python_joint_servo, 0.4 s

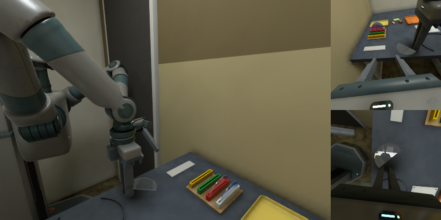R joints 4 144 -36 134 -55 40 -1, 306 -517 12, 0 -1 -100, 13 -99 1, 15. L joints 122 -16 -114 106 30 -27 -74, 427 -390 49, 23 -79 -56, -96 -28 0, 70. Torso joints 470. Camera 226 -920 359, 46 86 -23, 88 -47 -1
right.servo_j([0.068, 2.509, -0.636, 2.338, -0.963, 0.691, -0.015])
right.gripper.move(0.015)
left.servo_j([2.126, -0.284, -1.986, 1.858, 0.520, -0.479, -1.290])
left.gripper.move(0.070)
torso.move(0.470)

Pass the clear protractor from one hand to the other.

right.servo_j([-0.010, 2.494, -0.478, 2.361, -0.978, 0.691, 0.222])
right.gripper.move(0.016)
left.servo_j([2.129, -0.285, -1.985, 1.856, 0.523, -0.476, -1.290])
torso.move(0.469)
